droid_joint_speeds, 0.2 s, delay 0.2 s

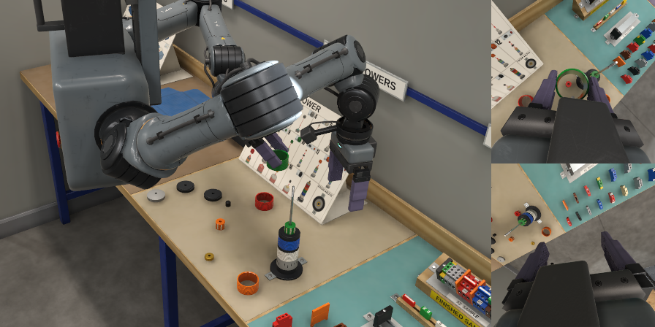R joints -34 137 45 112 -75 34 147, 446 -295 428, 0 0 -100, 0 -100 0, 94. L joints 96 39 -101 137 -60 -40 146, 426 46 296, 57 -37 -73, -55 -84 0, 54. Torso joints 518. Base. Camera -47 -1212 1160, 24 80 -55, 96 -28 3

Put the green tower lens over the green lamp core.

[0.00, 0.00, 0.00, -0.01, 0.00, 0.00, -0.01, 0.00, 0.00, -0.52, 0.09, -0.31, -0.16, 0.03, 0.24, 0.47, 0.000, 0.000, 0.000, 0.00]
